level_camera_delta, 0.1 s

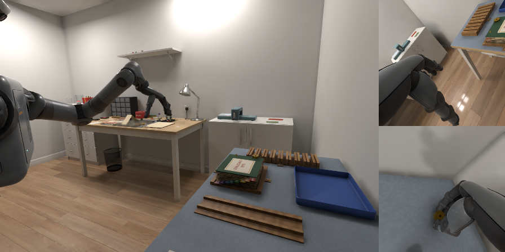R 2 332 -256, 0 100 0, 31 0 -95, 18, tips 16 25 123, 25 59 125, 6 59 124, -13 40 63. L -152 116 914, 0 100 0, -82 0 -58, 96, tips 17 13 122, 29 -106 123, 6 -107 125, -18 -107 121. Base. Camera 348, -1 19 98, 100 3 0

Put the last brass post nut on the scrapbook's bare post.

R500501500500500500485t501515497i499492498m500493498r500500497 L500500500
